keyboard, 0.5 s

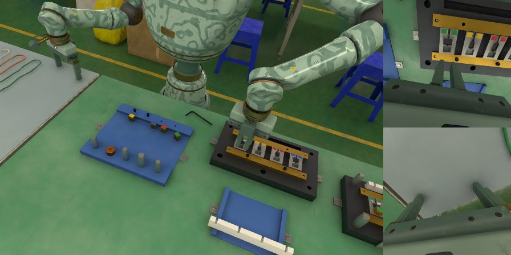R -411 630 851, 0 100 0, -80 0 60, 110. L 208 558 477, 0 100 0, 89 0 -45, 14. Base. Camera 644, 8 73 68, 99 -11 0

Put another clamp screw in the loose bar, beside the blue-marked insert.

L> a83 r8 w44 q55
